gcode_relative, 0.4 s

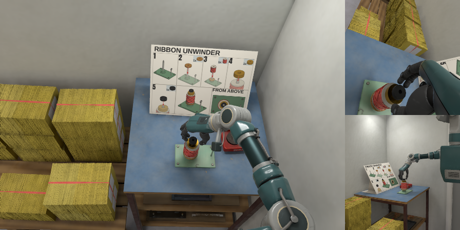R 565 -297 958, 1 -1 -100, 41 91 0, 40, tips 15 19 124, 24 75 126, 6 74 125, -10 40 66, -21 40 59. Base. Camera 87 -192 1821, 56 -2 -83, 1 -100 4

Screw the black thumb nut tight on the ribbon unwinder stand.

G91 G1 X-0.3 Y0.2 Z-1.1 A-0.5 B0.0 C47.3 S40.1
